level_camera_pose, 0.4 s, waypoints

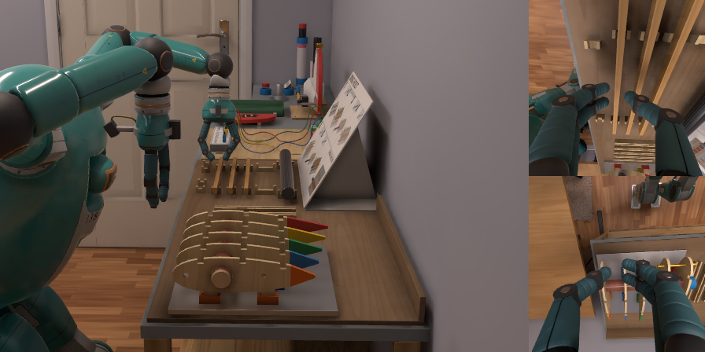R -183 427 1279, 0 100 0, 1 0 100, 15, tips 0 -17 146, 12 15 147, -12 15 146. L -116 553 2002, 0 98 -20, 100 0 0, 21, tips 0 20 146, 12 -18 147, -12 -19 147. Base. Camera 628, 0 29 96, 100 -1 0
R454607570500600500501500600015t500500500i500500500m500500500 L471638750500598480600500500021t500500500i500500500m500500500 B500500500

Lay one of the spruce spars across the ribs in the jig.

R454607570500600500501500600014m500499500 L472647750500598480600500500021t500501500
